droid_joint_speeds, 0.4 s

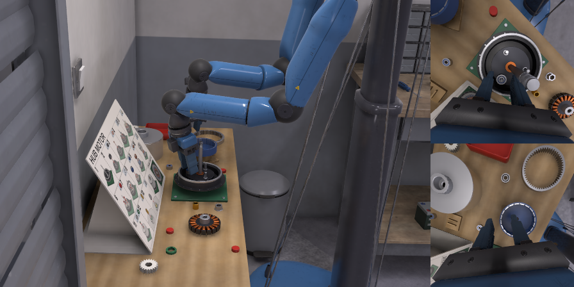R joints -24 6 97 -15 -100 -99, 466 -107 119, 13 -22 -97, -87 -50 0, 38. L joints -12 13 79 9 -103 43, 463 101 76, -21 -12 -97, -50 86 0, 38. Torso joints 797. Base. Camera 434 1633 838, -3 -91 -41, -100 2 3

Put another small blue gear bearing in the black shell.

[-0.29, 0.49, -1.04, -0.29, 0.45, 0.42, 0.60, 0.01, -0.40, 0.81, -0.38, -0.10, 0.49, 0.60, 0.000, 0.000, 0.000, 0.000]
